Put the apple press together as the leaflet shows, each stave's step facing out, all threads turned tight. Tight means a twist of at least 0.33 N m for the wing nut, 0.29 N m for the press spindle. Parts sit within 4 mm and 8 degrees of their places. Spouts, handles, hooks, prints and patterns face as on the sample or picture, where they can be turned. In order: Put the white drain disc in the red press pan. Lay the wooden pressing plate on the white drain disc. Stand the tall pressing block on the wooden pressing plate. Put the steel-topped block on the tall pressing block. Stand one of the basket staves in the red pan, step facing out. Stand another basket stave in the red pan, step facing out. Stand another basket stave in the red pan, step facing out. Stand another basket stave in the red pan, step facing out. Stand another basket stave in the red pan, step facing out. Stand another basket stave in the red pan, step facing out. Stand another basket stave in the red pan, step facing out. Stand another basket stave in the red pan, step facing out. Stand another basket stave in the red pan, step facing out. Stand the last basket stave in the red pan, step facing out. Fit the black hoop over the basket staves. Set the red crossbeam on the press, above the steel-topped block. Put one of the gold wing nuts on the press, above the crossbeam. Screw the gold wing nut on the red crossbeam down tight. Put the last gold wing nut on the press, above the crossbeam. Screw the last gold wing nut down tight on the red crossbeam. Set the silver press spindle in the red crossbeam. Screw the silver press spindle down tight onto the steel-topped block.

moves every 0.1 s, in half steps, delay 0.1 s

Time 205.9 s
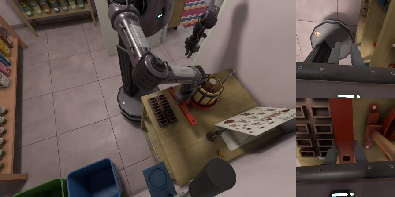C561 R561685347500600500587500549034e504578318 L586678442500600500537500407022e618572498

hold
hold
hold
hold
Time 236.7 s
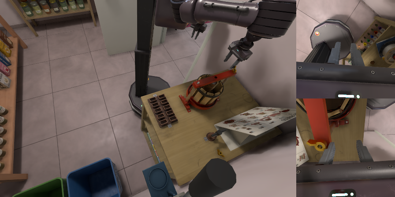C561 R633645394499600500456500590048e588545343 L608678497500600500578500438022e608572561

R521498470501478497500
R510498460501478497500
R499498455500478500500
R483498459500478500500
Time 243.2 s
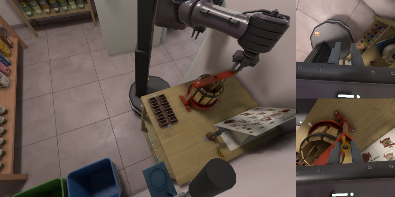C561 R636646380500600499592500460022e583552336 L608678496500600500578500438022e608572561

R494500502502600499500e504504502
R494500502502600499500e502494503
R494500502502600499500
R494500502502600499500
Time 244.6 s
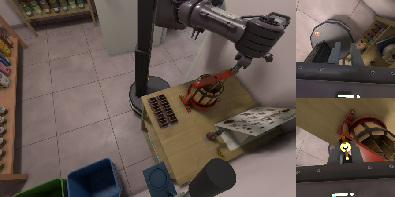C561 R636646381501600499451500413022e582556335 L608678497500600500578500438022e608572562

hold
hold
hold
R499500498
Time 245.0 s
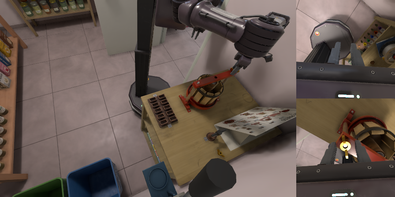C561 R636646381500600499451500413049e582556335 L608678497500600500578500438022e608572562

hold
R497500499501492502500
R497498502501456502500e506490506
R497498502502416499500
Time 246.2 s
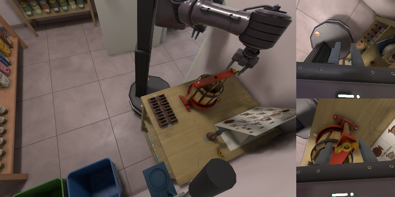C561 R636646381500600501586501449060e582549337 L608678497500600500578500438022e608572561

R498500501499394498500e507484510
R498498501500394500500
R498498501500394500500
R497498499500394500500e503502501
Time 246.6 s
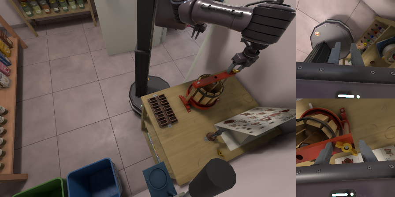C561 R636646381500600500596500527060e583547338 L608678497500600500578500438022e608572561

R497498499500394500500
R497500499502394499500
R499498498501392497500e504506502
R497498499499392498500
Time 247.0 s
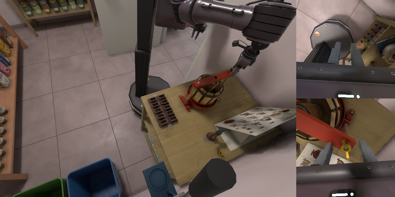C561 R636646381499600501547500588060e583546338 L608678497500600500578500438022e608572561

R497500499500394500500
R498498501500394500500e504502502
R498498501500394500500
R497500499500394500500e503502501
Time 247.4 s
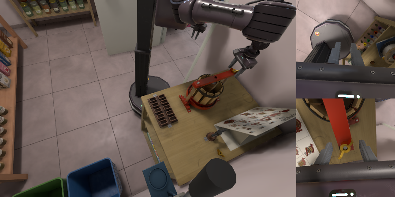C561 R636646381500600500467500595060e583546338 L608678497500600500578500438022e608572561

R497498499502392499500
R497498499502394499500
R498498501499394498500e503502501
R498500501499392498500
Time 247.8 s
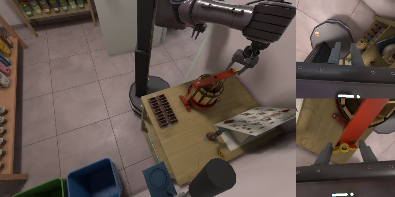C561 R636646381500600501409499542060e583545338 L608678497500600500578500438022e608572561

R497500499500392500500
R497498499500400500500
R497498499500426500500
R498498501500452500500
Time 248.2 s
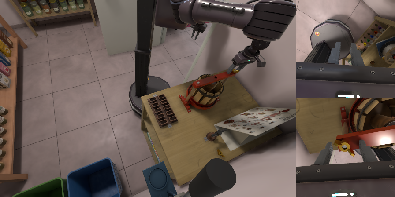C561 R636646381500600500404500472060e583545339 L608678497500600500578500438022e608572561

R498498501500464500500
R498500501500468500500
R498500501500470500500e505490508
R498500504500468500500e508450531
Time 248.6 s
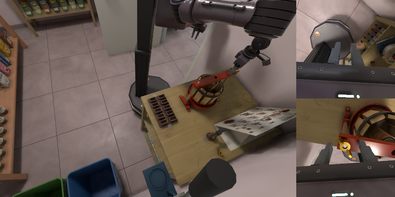C561 R636646381500600500423500436060e583543339 L608678497500600500578500438022e608572561

R496498500500474500460e511428550
R496496498499488498460e507452536
R497498499500498500460
hold
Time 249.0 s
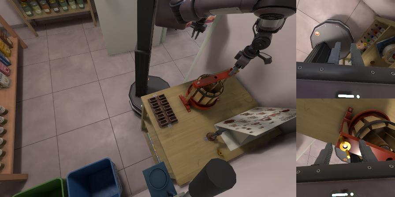C561 R636646381500600500435500424060e584533346 L608678497500600500578500438022e608572561

hold
R499498498499500498460
R497498499499500498469
hold
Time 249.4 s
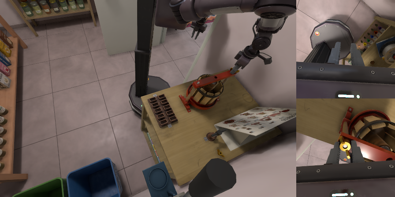C561 R636646381500600500435500424022e584533347 L608678496500600500578500438022e608572561

hold
hold
R497498499500544500500e501538476
R497498499500590500500e497578452
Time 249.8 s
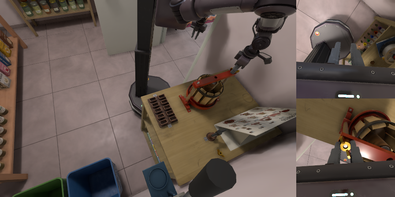C561 R636646381500600500432500427021e584533346 L608678497500600500578500438022e608572561

R496498498502606499500e496580457
R496498498502606499500
R495498496500606500500
R493498497500606500500
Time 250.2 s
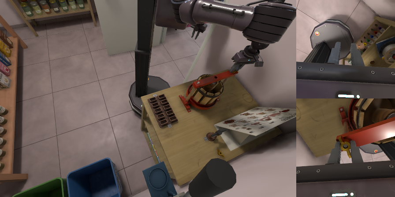C561 R636646381500600500400500496020e583546338 L608678497500600500578500438022e608572562

R493498497501608502500
R496498498500470500500
R496498500
hold
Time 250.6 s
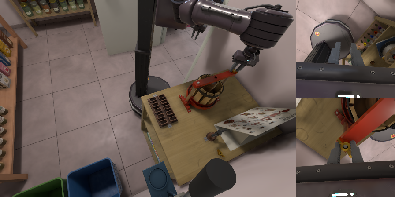C561 R636646381500600500402500521021e583549337 L608678497500600500578500438022e608572561

hold
hold
R497498502498510501500
R496498500498526501500
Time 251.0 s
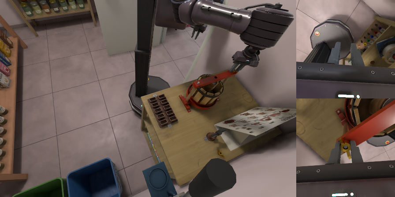C561 R636646381500600500401500516020e583549337 L608678496500600500578500438022e608572561

R496498500500542500500e505500504
R496498500500552500500
R496498500500550500500
R496498500500542500500
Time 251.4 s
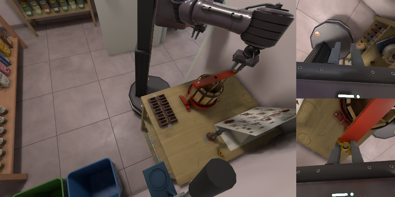C561 R636646381500600500410500543022e583549337 L608678497500600500578500438022e608572561

R496498500500534500500
R496498500501526502500
R496498500501518502500
hold
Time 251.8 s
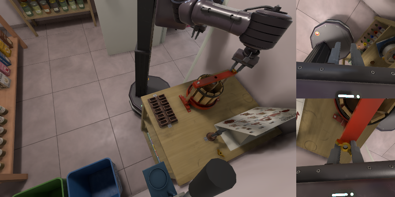C561 R636646381500600499418501558022e583550337 L608678497500600500578500438022e608572561

hold
R497498502500510500521
hold
hold
hold
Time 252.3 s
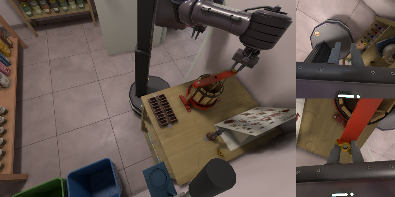C561 R636646381500600499420501560029e583550337 L608678496500600500578500438022e608572561

R497500499
hold
R497490499
R497470499
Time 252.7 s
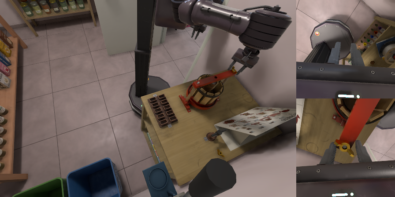C561 R636646381500600499421500562043e583550337 L608678497500600500578500438022e608572561

R497460499500508500500
R498466497500524500500
R496474491500546500500
R494478480500566500500e486482497
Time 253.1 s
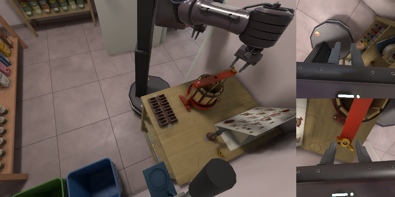C561 R636639381500600500427500568043e581548336 L608678497500600500578500438022e608572561

R491482472502576499500e480480494
R488486467502580499500
R489492464500582500500
R489498464500582500500
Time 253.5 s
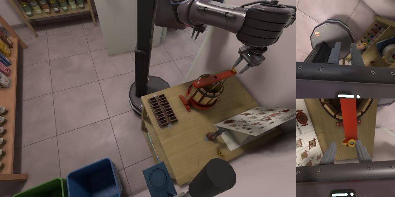C561 R635636375500600500474500596043e576546334 L608678497500600500578500438022e608572561

R489504464501582502500
R490508466500582500500e486512490
R490510466498582501500e486498493
R491512468500582500500e487496494
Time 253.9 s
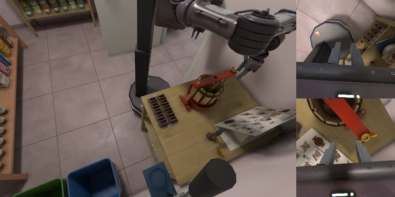C561 R633636367500600500536500593043e571550330 L608678496500600500578500438022e608572561

R491512468500582500500e488508493
R491514468500582500500e487514492
R489516469500582500500e487516492
R491516468500582500500e487514492
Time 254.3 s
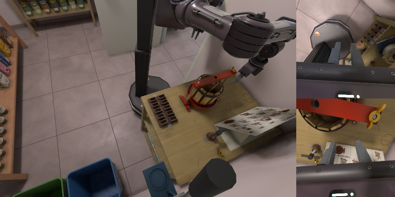C561 R631640360500600500584500555043e567551328 L608678497500600500578500438022e608572561

R491516468500582500500
R490516470500582500500
R490518470498580501500
R490518470498580501500
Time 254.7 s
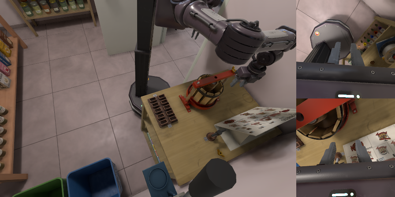C561 R629644352500600501600500494043e563555326 L608678496500600500578500438022e608572561

R490516470500582500500
R490516470500582500500e490510495
R489518469500582500500e491504497
R490518470500582500500
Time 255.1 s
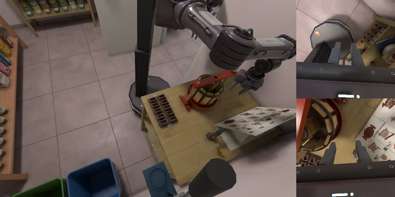C561 R628648346499600501578501437043e560558324 L608678496500600500578500438022e608572561

R490516470500582500500
R489518472500582500500
R489518472500582500500
R490518470498582501500
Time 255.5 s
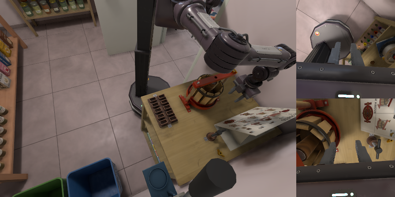C561 R626652339500600501526501403043e557561323 L608678496500600500578500438022e608572561

R489518472498582501500
R490518473500582500500e497504499
R487518473500582500500e497506499
R487518473499578498500
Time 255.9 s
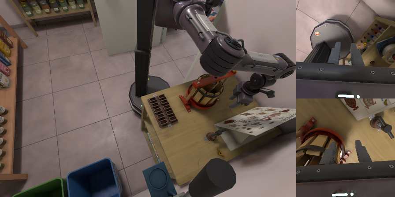C561 R624657332499600501464500407043e555563322 L608678496500600500578500438022e608572561

R490516478499566498500
R492510484500550500500
R495504492500530500500
R497500499500512500500
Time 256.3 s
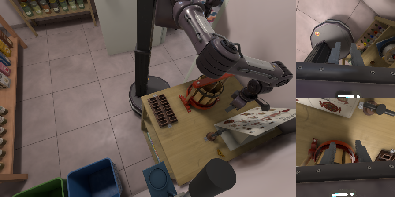C561 R622660327500600501424500436043e553565322 L608678496500600500578500438022e608572561

hold
hold
R498498501
R498502501 L498502501
R498512501e506512501 L498512501e502514499
